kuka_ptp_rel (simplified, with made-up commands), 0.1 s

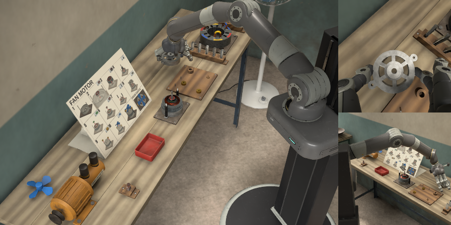R joints 85 68 21 62 137 -43 -16, 218 -802 79, -12 -45 -89, -97 23 2, 94, tips 0 -62 176, 30 103 173, 0 56 178, -30 98 175. Torso joints 828. Base. Camera 1038 910 1442, -31 -66 -68, -90 43 -1

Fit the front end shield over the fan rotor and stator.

PTP_REL {A1 -0.70, A2 -3.30, A3 -0.81, A4 5.49, A5 -1.95, A6 2.51, A7 1.81}
GRIP(79.2)
